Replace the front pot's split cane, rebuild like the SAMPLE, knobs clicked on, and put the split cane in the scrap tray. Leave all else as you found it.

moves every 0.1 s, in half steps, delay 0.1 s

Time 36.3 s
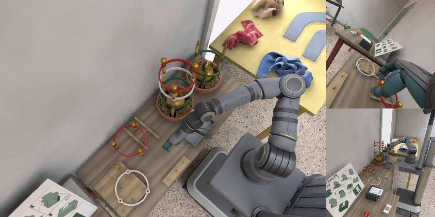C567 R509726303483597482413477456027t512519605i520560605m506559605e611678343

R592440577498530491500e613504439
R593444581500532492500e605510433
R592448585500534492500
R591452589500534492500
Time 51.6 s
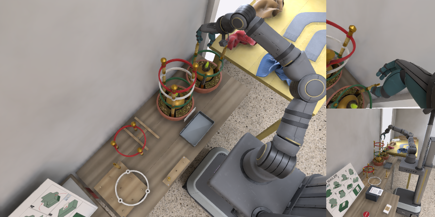C567 R541687404499600499424500565028t512519604i520559605m505560606e616661334

R486570583502530499500
R488560563502524499500
R492546543502516499500
R493528523
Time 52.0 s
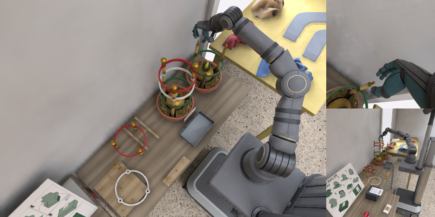C567 R540699418500600499437500577028t512519604i520559605m505560606e608666339

hold
hold
hold
R499500502
hold
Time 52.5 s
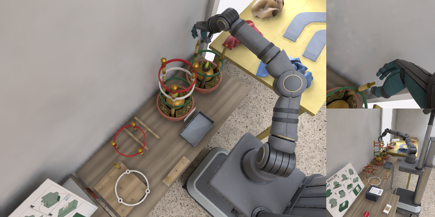C567 R539701420500600500439500579028t512519604i520559605m505560606e606667340

hold
R500532500499502502500
R501564498498502501500
R502580499e521526508
R500570500t500503500i500497500m500497499e514526508
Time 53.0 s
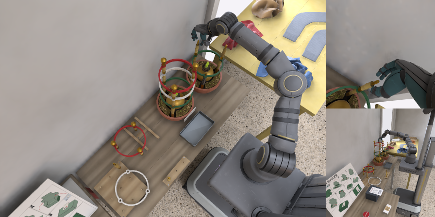C567 R539708420500600500439500579028t512519604i520559605m505560606e607668341

R500552500t501504500i500498500
R498536499t500502500i500498500
R500520500t500503500i500498500
R500508500t500505499i500497500m500498500
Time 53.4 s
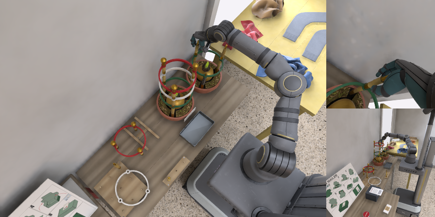C567 R539717420500600499439501579023t513522604i520557605m505557605e609672342

Rt501500500i500499500m501499500
Rt500501500i500497500m501498500
Rt500503500i500495500m500496500
hold
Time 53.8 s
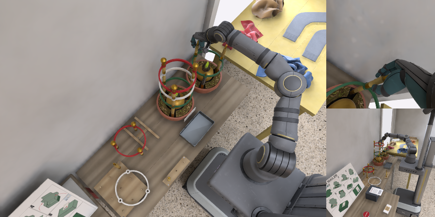C567 R539717420500600499439501579019t513524604i520555605m506556605e609672342

Rt500504500i500494500m500496500
Rt500503500i500494500m500496500
Rt500503500i500496500m500496500
Rt500499500i500500499m500496500
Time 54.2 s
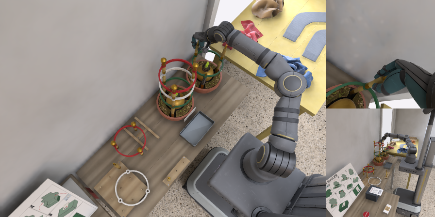C567 R539717420500600499439500579010t513527604i520549606m505551605e609672342

Rm500495500
Rt500504499i499496499m500499500
Rt501507498i499495499m500500499
hold
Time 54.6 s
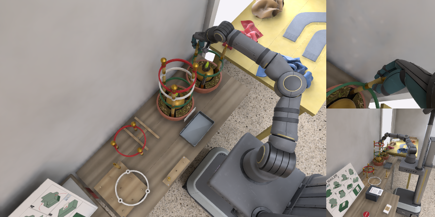C567 R539717420500600499439500579010t513526605i520548605m505549606e609672342

Rt500506499
Rt500505499
hold
hold
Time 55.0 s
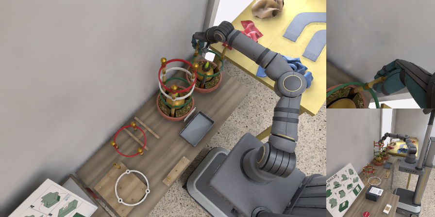C567 R539717420500600499439501579009t512527604i520548605m505550605e609672342

R498482499
R500462500
R501434498
R502416492500496500500t502505499
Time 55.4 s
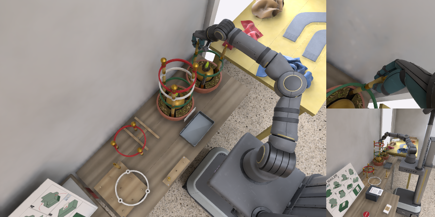C567 R539714420500600499439500579009t512527604i520548605m505550605e609671342

R508398473500488500500m500498499e507470483
R515392450501480498500e524466476
R523396430501472498500i499496499
R525404414501466498500t502506499
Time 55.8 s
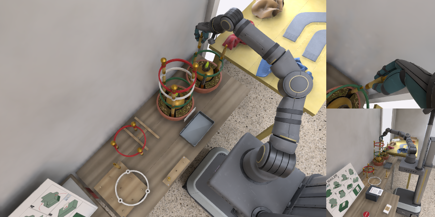C567 R541696414500600500433500575009t512527605i520548605m506550605e609666339

R524418403501460498500i499495499
R522430396501458498500
R519442393500456500500e553490468
R517452392498456499500e550500471
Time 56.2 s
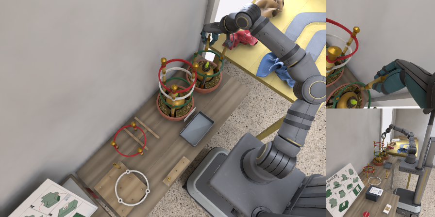C567 R545682398501600501418500557009t513527605i520548606m506549605e619660332

R513464391498456499500e547506476
R509474390499456498500e544508477
R503486388498456499500e541514481
R498498387498454499500e537520486
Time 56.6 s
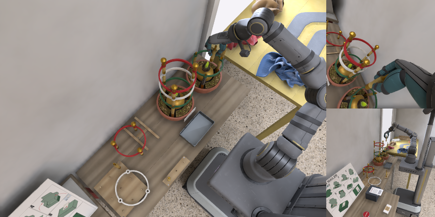C567 R548676379501600502406500534009t513527605i520548606m506549605e627660327

R491510387498454499500e532524491
R487520388498454499500e528526496
R482530389498456499500e523528500
R478540389498456499500e517530505
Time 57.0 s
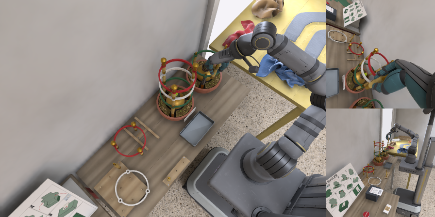C567 R546678359501600502400500507009t513527605i520548606m506549605e634664325

R473548392500456500500e512532510
R470554395498456499500t501506498i499495498m500499500e504532516
R467560399498456499500
R466564401498456499500
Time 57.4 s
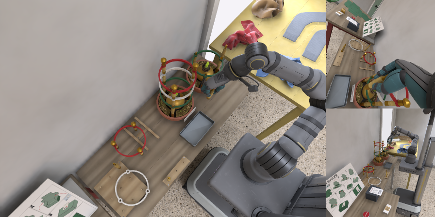C567 R542686340500600503402501481009t513527605i520548606m506550605e636669326

R464570402498458501500
R463572406498458501500
R462576410498458499500
R462578414500456500500
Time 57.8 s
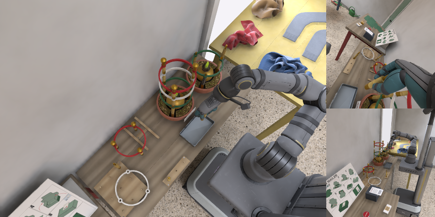C567 R536698323500600502410501456009t513527605i521548606m506550605e634673330

R461580418500458500500
R460582422498458501500
R461582426498458501500e431524543
R462584431498456501500
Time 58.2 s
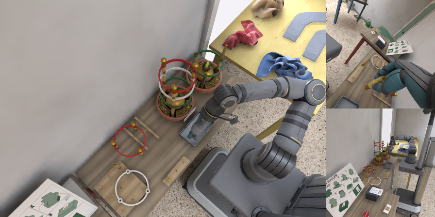C567 R529712308500600502424501435009t513527605i521548606m506550605e626676337

R463584435500456500500
R462584439500456500500
R462584443500456500500
R462584445498456499500
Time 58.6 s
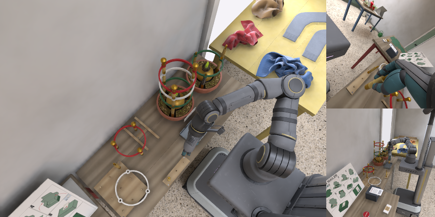C567 R523727297499600501444501417009t513527605i521548606m506550605e612680344

R463584450498456499500
R464584452500456500500e403548511
R467582457500458500500
R471580463500460500500
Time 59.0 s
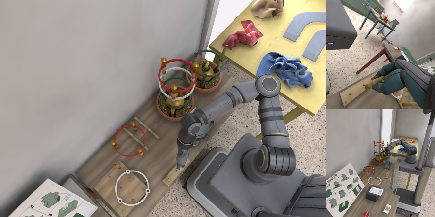C567 R516742288500600500469500405009t513527605i521548606m506550605e594686347

R477566472500468500500
R483552480499478502500
R490530491499488502500
hold
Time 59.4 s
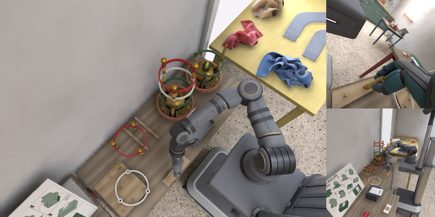C567 R512754283500600500487500401009t513527605i521548606m506550605e581693346

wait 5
R502498501
hold
hold
R499498502
hold
hold
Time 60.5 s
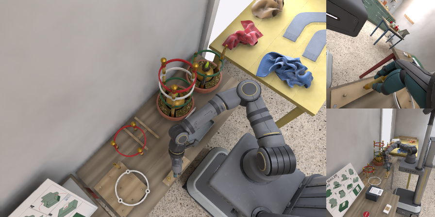C567 R512755282500600500488500401009t513527605i521548606m506550605e580694346

R500502500499500498500
R501506498
R501510498
R501514498
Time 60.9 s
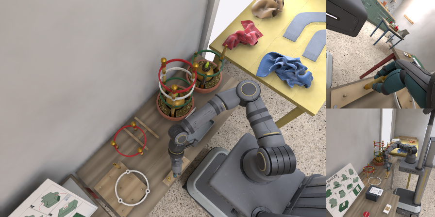C567 R512755282501600499488499401009t513527605i521548606m506550605e580695346

R502518501t503505499
R502520501
hold
R500506500
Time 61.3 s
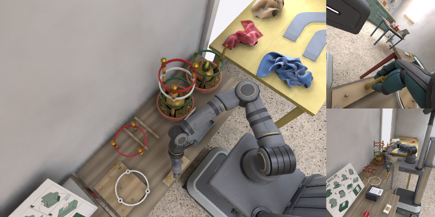C567 R513759282501600499488499401009t514527605i521548606m506549605e580696346

hold
Rt501506498
hold
Rt501505499i499496499m499500500
Rt500501500i500499500m499500500
R499498502t500499500i500501500m500501500
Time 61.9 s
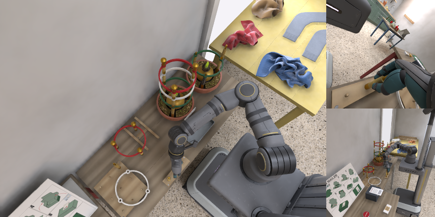C567 R512759282501600499488499401009t514527605i521548606m505549605e579696346

Rt500498500i500501500
Rt500498500i500502500m501502500
R502498501t501497500i500503500m500503500
R502494501t500495500i500507500m500506500
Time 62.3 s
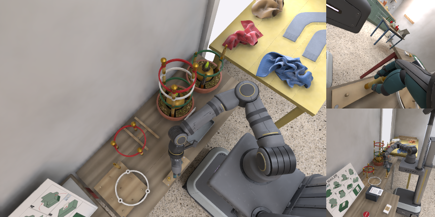C567 R512759282501600499488499401013t513525605i521550606m506551605e579696346

R502482501t500494500i499510499m500508500
R502466501m500507500e508494502
R503440503500504500500
R508416507500510500500i500502500
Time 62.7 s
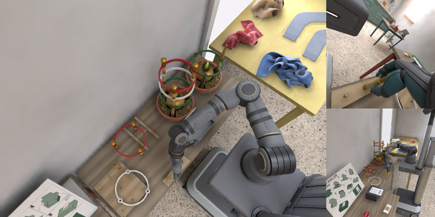C567 R513755282501600499488499401027t513519605i520559605m505558605e580695346

R519392514500518500500
R527380520501526498500e563444504
R535376529501534498500e579448500
R541380537501538498500
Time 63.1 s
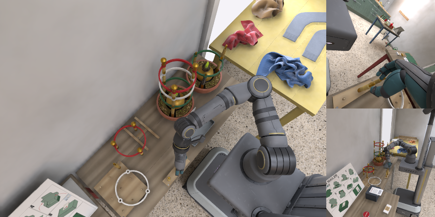C567 R516737285500600500476500403029t513519605i520560605m505560605e587687347

R545388546501542498500
R547396553501544498500t499500500
R549408560501544498500
R549416566501544498500
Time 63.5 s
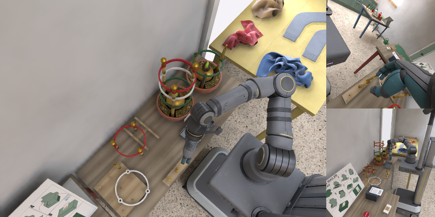C567 R523717293501600500453501412029t513518605i520560605m505560605e603679345

R551428575500544500500
R553438582501546498500e592502464
R555450591501546498500
R553460597501546498500
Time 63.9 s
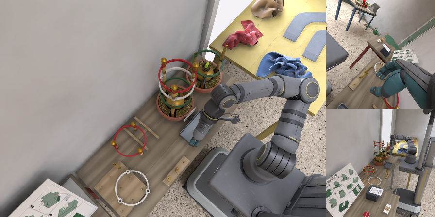C567 R532705306501600500431501428029t512518605i520560605m505560605e621676339

R553470605501544498500
R554478607501544498500
R555486612501544498500
R552492615500544500500
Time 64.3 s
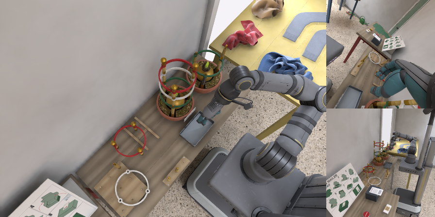C567 R542699324502600500414501449029t512518605i520560605m505560605e634678332

R551496617500542500500
R549500618500542500500
R549504618501542498500e520504481
R547508618502544499500e513498485
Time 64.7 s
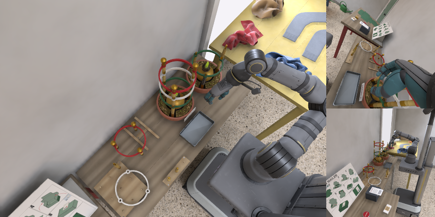C567 R551699344501600499404501473029t512518605i520560605m505560605e641679326

R546510615502544499500e510498488
R542510614502544499500e504494493
R538510611501546498500e498492499
R535508608502546499500
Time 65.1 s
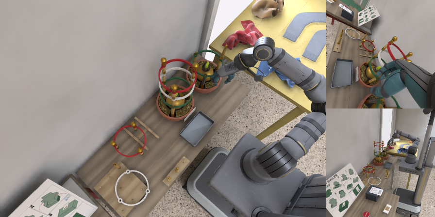C567 R559700365501600499400501500029t512518605i520560605m505560605e643679324

R532508603502546501500
R530506598502546501500
R527502593502546501500
R522500588502546499500
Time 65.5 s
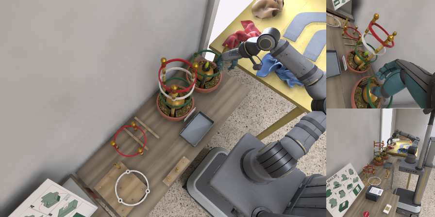C567 R565702383501600498404501528029t512518605i520560605m505560605e642677325

R520498583502546499500e483482510
R517496578502548501500e480482511
R514496575502548501500e480484511
R511494570502548501500
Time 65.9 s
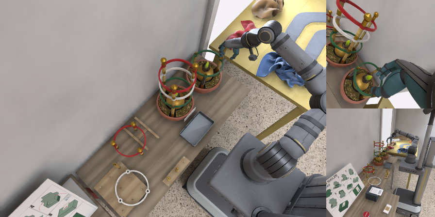C567 R569701397500600498415501553029t512518605i520560605m505560605e639674326

R508494565504546499500
R507494560504546499500
R505498554502542501500
R504500545502536501500
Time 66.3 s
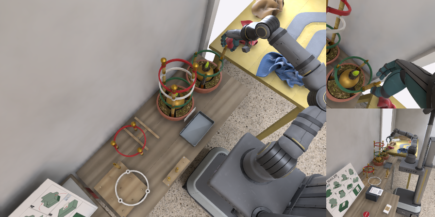C567 R571701408500600499434501575029t512518605i520560605m505560605e635670328

R500500527502524501500
hold
R497500503
R498500501
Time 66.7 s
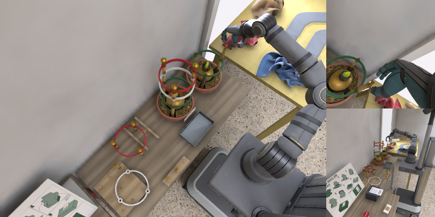C567 R571701413500600500445500583029t512518605i520560605m505560605e631667329

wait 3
R498500499
R498502499
hold
hold
R498500499
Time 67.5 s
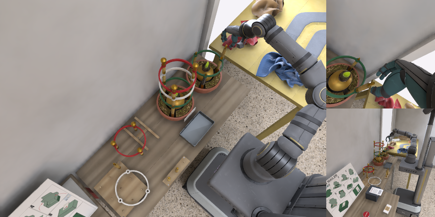C567 R571701413500600500445500583029t512518605i520560605m505560605e631667329

hold
hold
R498532499
R498564499e514522502
R501580498e516528503
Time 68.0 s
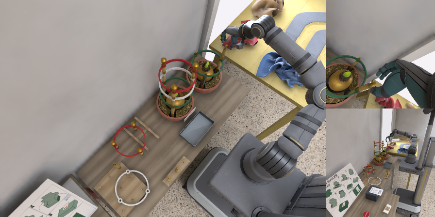C567 R571704413500600500445500583029t512518605i520560605m505560605e632667329

R501570498t500504500i500497500m500498500e511524505
R500552500t501505499i500499500m500499500e508516502
R498536499t501507499i500498500m500498500e503510503
R498520499t500501500m500501500e502506501
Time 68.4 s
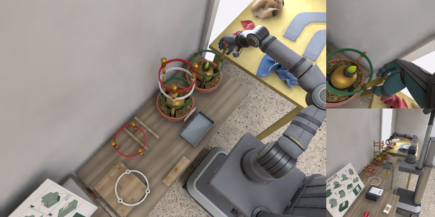C567 R571715413500600500445500583024t513522604i520558605m505558605e634671329

Rt500503500i500498500m500498500e502504501
R500502500t500498500
Rt500502500
Rt500501500i500498500
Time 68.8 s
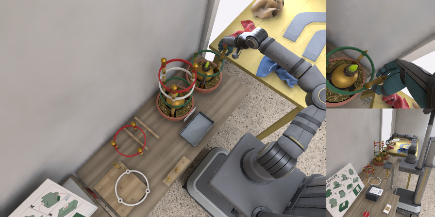C567 R571717413500600500445500583020t513524604i520557605m505557605e634672329

Rt500503500i500495500m500496500
Rt500504500m500496500
Ri500495500m500496500
Rt500503500i500495500m500495500
Rt500503500i500495500
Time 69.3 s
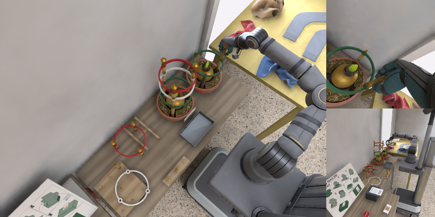C567 R571717413500600500445500583013t513527604i520552605m505553605e635672329

Rt499500500m500495500
Rt500502499i500499499m500500499
Rt500506498i499498499m500499499
hold
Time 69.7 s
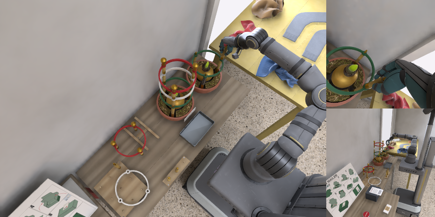C567 R571717413500600500445500583010t513527605i520548606m505550605e634672329

Ri499497499m500498499
hold
Rt501505499
hold
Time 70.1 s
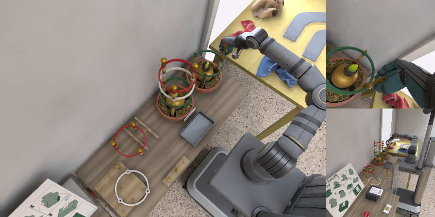C567 R571717413500600500445500583009t513528604i520549605m505551605e634672329

hold
R498482501
R498462499
R499436498
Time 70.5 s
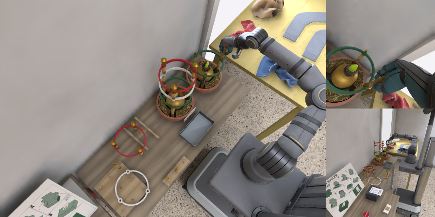C567 R571717413500600500445500583009t513528604i520549605m505550605e634672329

R500418494501496498500
R496402478499486498500e494478492
R491396458499474498500
R486402440499464498500
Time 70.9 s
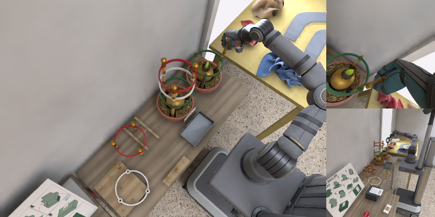C567 R571704411500600500442500582009t513528604i520549605m505550605e633668328

R483414430499458496500
R481430424499456496500
R477444420499456496500
R476456418499456498500e514504489
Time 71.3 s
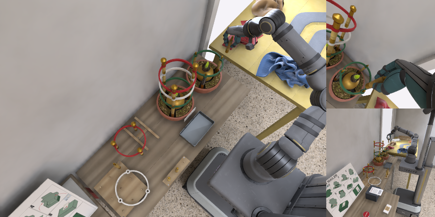C567 R568688400502600500425502566009t513528604i520549605m505550605e634664325

R473468415499454498500e512510493
R469480412499454498500e514514496
R466492409499454498500
R463504406499456498500
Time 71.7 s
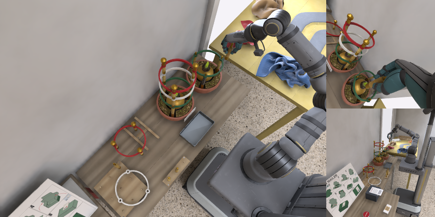C567 R564682385504600502410503544009t513528604i520549605m505550605e636665324

R461516405499456498500
R458526402499456498500
R456534402498456499500
R456542402500456500500e510532509
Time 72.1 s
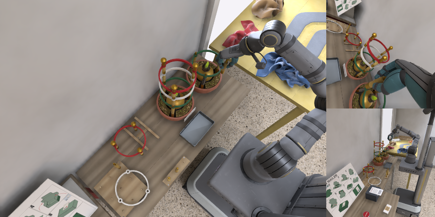C567 R558683369505600503402504519009t513528604i520549605m505550605e639667323

R453548403500456500500
R453554403498456499500
R453556405498458499500
R455560406498458501500
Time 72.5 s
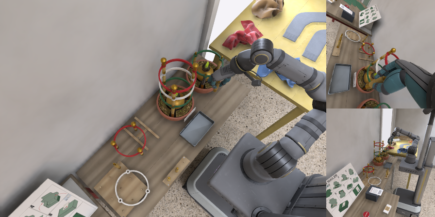C567 R550691351505600505400505492009t513528604i520549605m505550605e640672324

R454564407498458501500
R455566410498458501500
R455568412498458499500e473526536
R456570414500458500500
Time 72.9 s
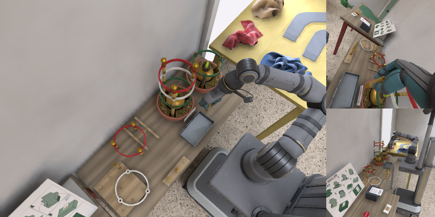C567 R542702335503600505406504467009t513528604i520549605m505550605e638676328

R458572417499458502500
R458572421498458501500
R462572424498456501500
R462572429498456501500
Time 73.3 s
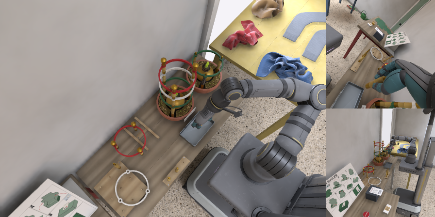C567 R535715320502600505417504445009t513528604i520549605m505550605e631680335

R465572434498456501500
R468570439498456501500e433528537
R471570444498456499500e427534535
R473568449498456499500
